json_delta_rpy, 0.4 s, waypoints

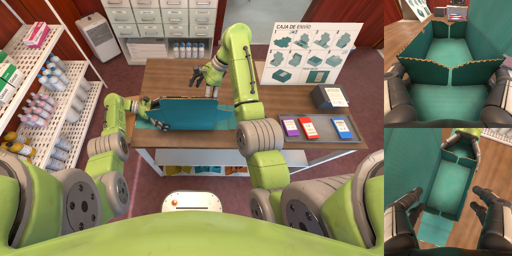R 533 -29 175, -12 42 -90, 94 33 3, 97, tips 18 -57 147, 18 56 147, -18 56 147, -18 -59 146. L 532 114 28, 0 -94 -34, -100 1 -1, 126, tips 19 83 138, 18 -76 142, -18 -76 143, -18 84 139. Base. Head 0 63. Camera 97 1 720, 45 0 -89, 0 -100 0

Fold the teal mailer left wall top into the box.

{"right": {"position": {"x": 10.0, "y": -70.0, "z": -20.0}, "rotation": {"roll": -5.2, "pitch": -5.0, "yaw": 17.8}, "grip": 0.95, "thumb": {"thumb_x": 0.0, "thumb_y": -11.3, "thumb_z": -0.1}, "index": {"index_x": 0.0, "index_y": 12.0, "index_z": -0.1}, "middle": {"middle_x": 0.0, "middle_y": 12.3, "middle_z": -0.1}, "ring": {"ring_x": 0.0, "ring_y": -9.7, "ring_z": 0.0}}, "left": {"position": {"x": -1.3, "y": 0.0, "z": -2.5}, "rotation": {"roll": 0.1, "pitch": 0.2, "yaw": 0.2}, "thumb": {"thumb_x": -0.1, "thumb_y": -20.9, "thumb_z": 6.3}, "index": {"index_x": 0.0, "index_y": 34.7, "index_z": 7.0}, "middle": {"middle_x": 0.0, "middle_y": 46.8, "middle_z": 5.0}, "ring": {"ring_x": 0.0, "ring_y": -55.1, "ring_z": 9.0}}, "base": {"forward": -0.3, "left": -0.6, "turn_left": 0.0}, "head": {"pan": 0.2, "tilt": -0.2}}
